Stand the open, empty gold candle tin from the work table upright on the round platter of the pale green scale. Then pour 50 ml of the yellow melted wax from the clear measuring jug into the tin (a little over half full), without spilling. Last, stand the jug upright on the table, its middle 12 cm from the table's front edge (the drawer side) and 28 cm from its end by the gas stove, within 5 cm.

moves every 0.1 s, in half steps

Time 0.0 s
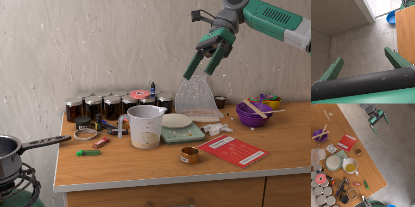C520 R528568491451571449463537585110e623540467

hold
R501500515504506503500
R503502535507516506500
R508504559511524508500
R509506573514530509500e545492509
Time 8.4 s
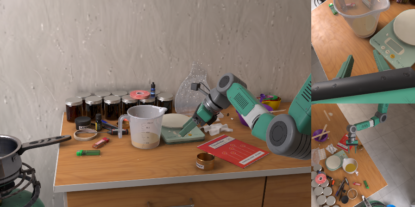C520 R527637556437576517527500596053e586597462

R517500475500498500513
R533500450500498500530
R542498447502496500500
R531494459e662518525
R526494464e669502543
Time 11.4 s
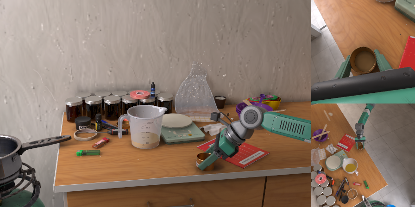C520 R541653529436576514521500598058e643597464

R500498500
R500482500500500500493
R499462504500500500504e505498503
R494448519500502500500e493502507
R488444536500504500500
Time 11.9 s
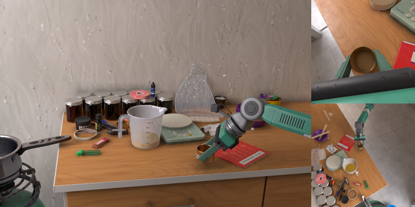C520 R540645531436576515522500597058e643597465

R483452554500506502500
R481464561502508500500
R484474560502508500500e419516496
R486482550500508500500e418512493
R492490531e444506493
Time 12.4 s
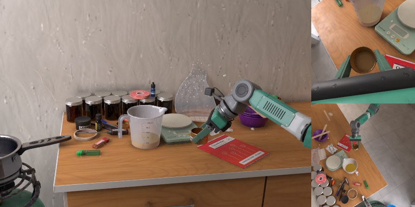C520 R536637545437575518528501596058e624601464

hold
hold
hold
hold
R489498532500510500500
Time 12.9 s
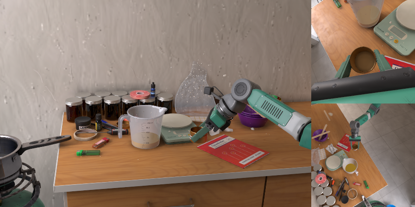C520 R536637547437575519529500596058e622602464

R481500563500520500500
R463500582500526500500
R466498595500530498500
R471494608501532496500
R469494608500530498500
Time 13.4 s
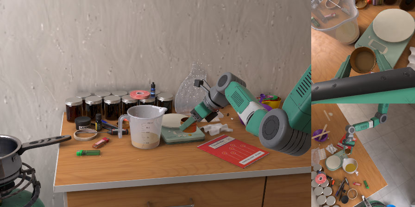C520 R529636570443576533551501586058e582595464

R466494607502526498500
R470496606502520498500
R474498605502514498500
R477500601
R481502594500500500500
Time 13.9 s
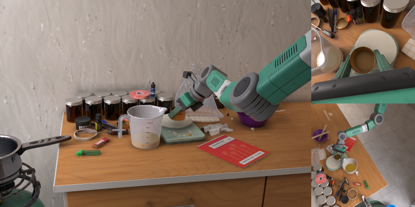C520 R521637596448576540561500579058e567579486

R485508581500494500500
R490520559502494500500
R494532538502494500500
R498534518
R500526508500500500520
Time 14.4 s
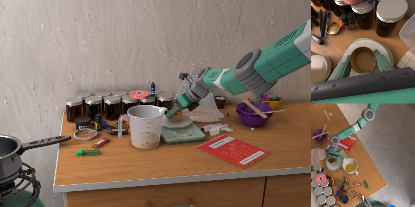C520 R519643608446575538558500582058e571568507

R500516500
hold
hold
hold
hold
R502466500505504503500
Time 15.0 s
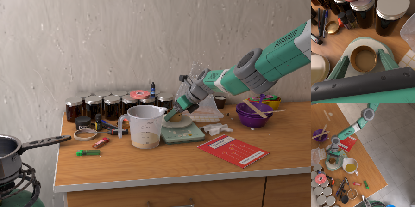C520 R519644608446575538558500581078e572568508

R504432501512510509505
R505420495520514512500
R507424493525518515504
R512440492527520518500
R510458490528520520503
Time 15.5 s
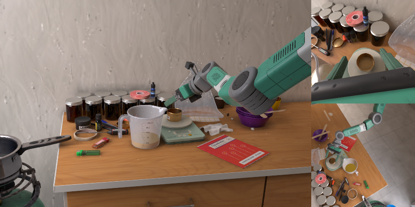C520 R521626607445561557569494573087e566578489

R512470490528522520500
R515472489528522520504
R515470487528522520500
R515470489531522519504
R515470489531522519500
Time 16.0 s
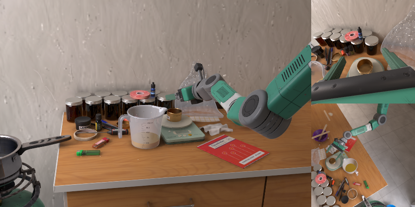C520 R524618604450534580582490556098e571588473

R515472487528522520504
R515470487528522520500
R515470487529520518503
R515470485529522518500
R518474481527524520504
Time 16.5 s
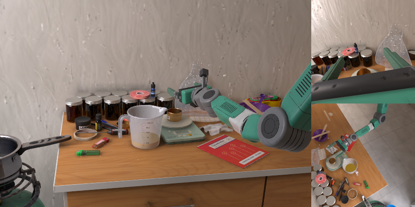C520 R528610601463505593593493537105e583595467

R519476479523526519500
R519478479519528518500
R518482481509532518500
R515492485496534518500
R513502484487532516500
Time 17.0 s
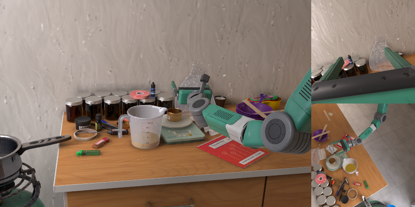C520 R533606596490490599599506511109e582595464

R513506486479532512500
R513510486477532512500
R509512486475530511500
R511512484475530511500
R511510484475530511500
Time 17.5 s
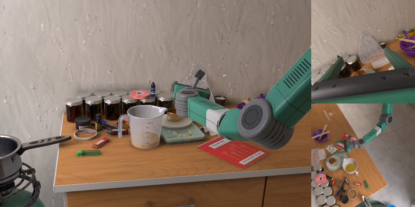C520 R537608592517510598597516482109e565586458

R510510484475530511500
R510510484475530513500
R510510484475530513500
R510508484477530512500
R510508482477530512500
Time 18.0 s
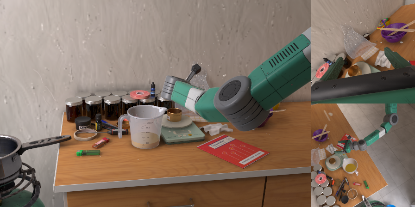C520 R539610587539533586586519453109e551573460

R510510482475530511500
R508510481475530511500
R508508481477530512500
R508508479477530512500
R508508479475528511500
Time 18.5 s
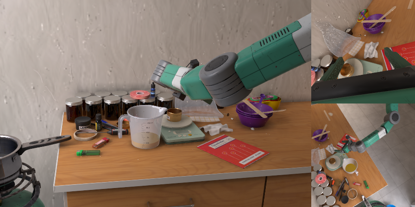C520 R541613582555554564568514429109e542561467

R506506481475528513500
R506508479477530512500
R506508481480528510500
R506506483480524510500
R503504484482520509500
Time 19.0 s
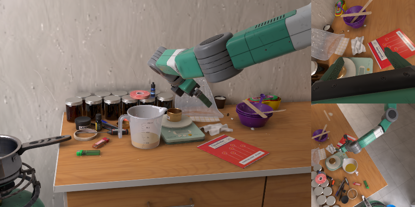C520 R543615577561570537548504412109e540551478

R501504486486518507500
R502502492
hold
R500500498498500500500
R500500500
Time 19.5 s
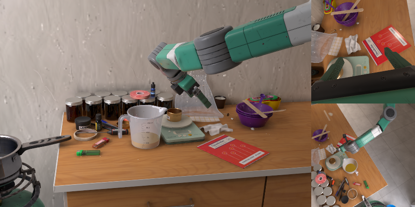C520 R543615575561574527541500409109e540548482

hold
B500503500
B500512500
B500524500
B500537500
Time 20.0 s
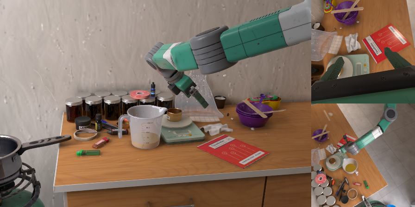C520 R539615575561574527541500409109e535548482

B500548500
B499556500
B499560499
B500564499
B500564500
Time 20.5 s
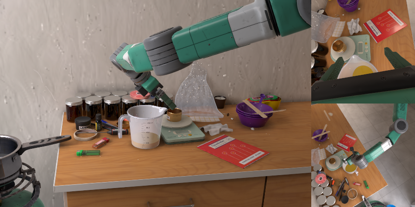C520 R509615569561574527540500409109e505548477

B499560500
B500554500
B500546500
B499536500
B500525500
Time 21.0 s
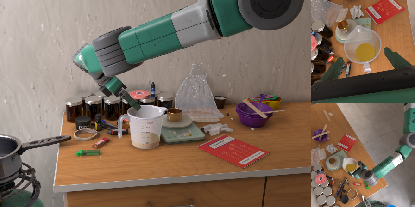C520 R481615564561574527540500409109e478548472

B500512500
hold
hold
hold
hold
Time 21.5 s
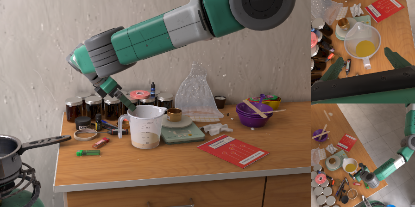C520 R479615564561574527540500409109e475548471

hold
hold
R493524496500500500480
R487548493500498500460
R487564491500498500466
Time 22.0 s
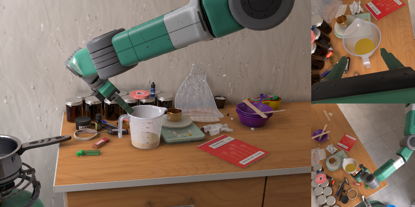C520 R477620563562574527541500409079e477550473

R487564493500498500472
R493562496500498502500
R498554498500498502491
R502544500
R504532503
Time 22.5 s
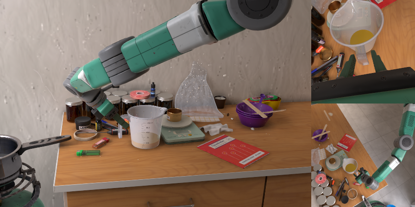C520 R476635562561574528542500409042e483556479

R502518502
R500508500
hold
R500500500500500500460
R500500500500500500460
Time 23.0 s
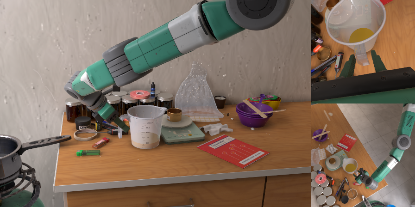C520 R476637562561574528542500409034e484557481

R500500500500500500466
hold
R500496500
R500482500
R498462500
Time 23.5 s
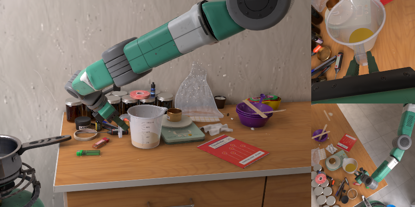C520 R476636562560575528542500409021e483556480

R498444502
R500436500
R500436500
R500444500
R500450500
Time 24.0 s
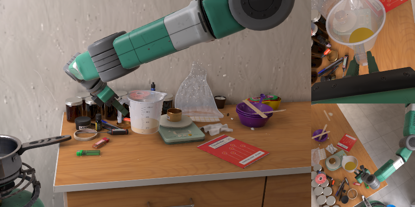C520 R476621562560575528542500409021e476551472

R500460500
R500476500
hold
hold
hold
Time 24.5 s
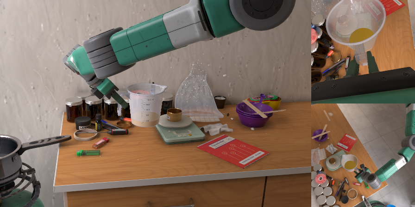C520 R476616562561575528542500409021e475549470

hold
R502496511497496505500
R504492519493494513500
R508488530490494518500
R509486537488492520500
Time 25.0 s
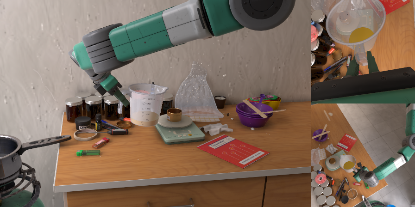C520 R477615566553581526545499411021e474545472

R510484541485490523500
R512482541484490527500
R516482540484490529500
R521482537482490529500
R524480533482490529500
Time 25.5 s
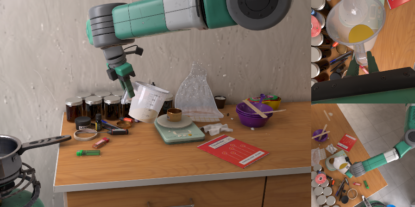C520 R481611576528595516554499416021e475534483

R527480530482490529500
R530482524480492527500
R530484521480492527500
R531484519483492525500
R530484514485494521500
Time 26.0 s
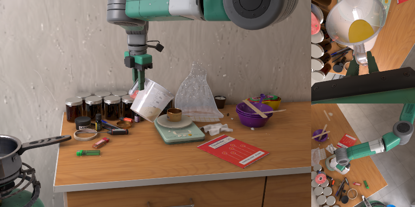C520 R488607582501600500561499421021e484524499

R526486512486494518500
R523488509487496516500
R521490508489496514500
R517492508491498513500
R509494504494498507500
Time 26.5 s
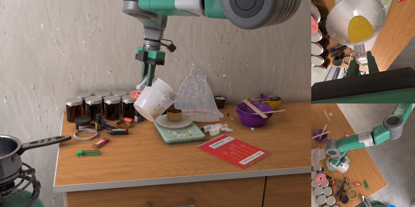C520 R494604584486598488564500423021e493521509

hold
hold
hold
hold
hold
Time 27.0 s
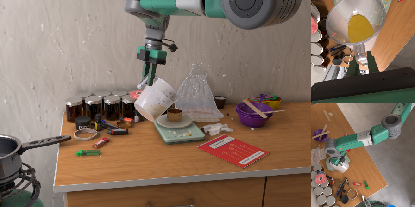C520 R494604585486598488564500423021e494520510

hold
hold
hold
hold
hold
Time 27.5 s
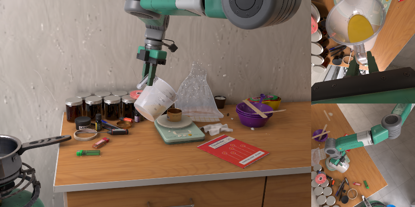C520 R494604585486598488564500423021e494520510

hold
hold
hold
hold
R505498505497500505500
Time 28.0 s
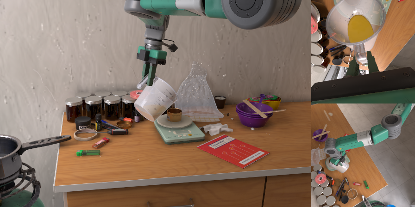C520 R494604585486598488564500423021e494520510

R509498508492500511500
R516498513489500514500
R518498514487500516500
R517494516486500518500
R517490516489500516500
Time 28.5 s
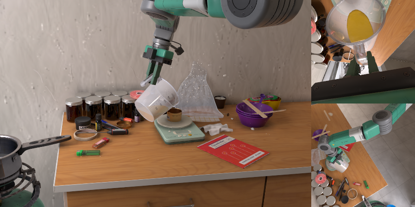C520 R498603587474594477564500424021e507522518

R512488511491500513500
R509490508494500507500
hold
hold
hold
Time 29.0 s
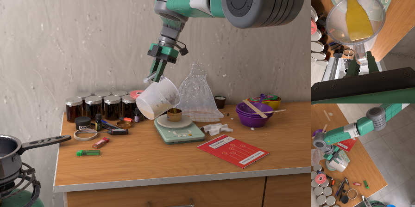C520 R500602589468591473565500424021e514523522

R500498500
hold
hold
hold
R500500500498500502500
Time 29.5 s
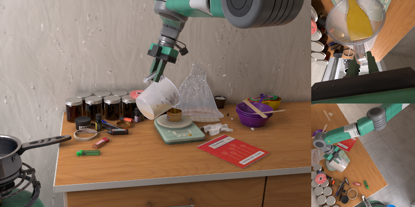C520 R500602589468591473565500424021e514523522

hold
hold
hold
R500498502
hold
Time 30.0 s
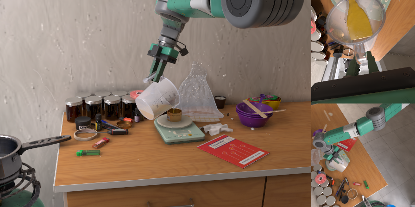C520 R500602589467590472565500424021e515523523

hold
hold
hold
hold
hold
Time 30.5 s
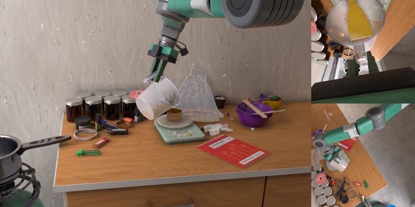C520 R500602589467590472565500424021e515523523

hold
hold
hold
hold
hold
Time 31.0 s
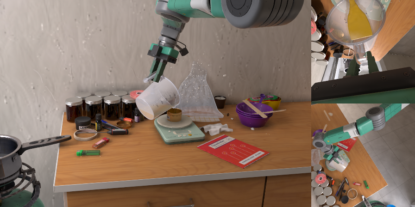C520 R500602589467590472565500424021e515523523

hold
hold
hold
hold
hold
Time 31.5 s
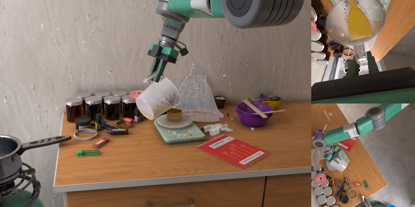C520 R500602589467590472565500424021e515523523

hold
hold
hold
hold
hold
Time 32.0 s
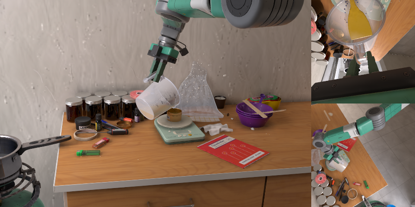C520 R500602589467590472565500424021e515523523

hold
hold
hold
R498500500502500498500
R493506496505500495500
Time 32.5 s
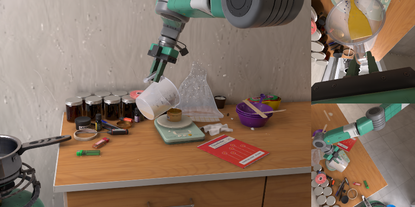C520 R500602589468591473564500424021e515523522

R487510491508500489500
R481510484514500482500
R479504481517500479500
R479500481516500481500
R486500487513500484500
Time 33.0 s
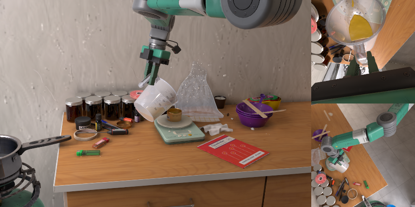C520 R495604585481597484564500423021e498520513

R493500494508500489500
hold
hold
R500498500
hold
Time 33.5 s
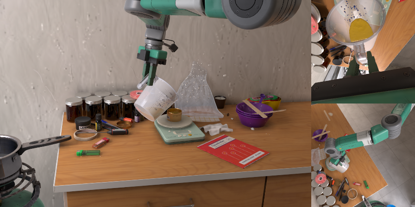C520 R495604585486598488564500423021e494520510

hold
hold
hold
R500500500
hold
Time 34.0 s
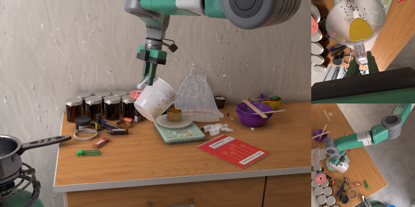C520 R494604585486598488564500423021e494520510

hold
hold
hold
hold
hold
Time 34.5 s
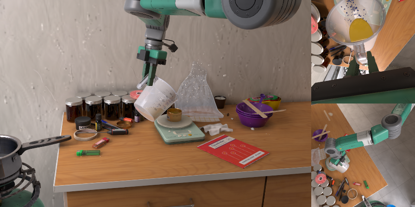C520 R494604585486598488564500423021e494520510

hold
hold
hold
hold
hold
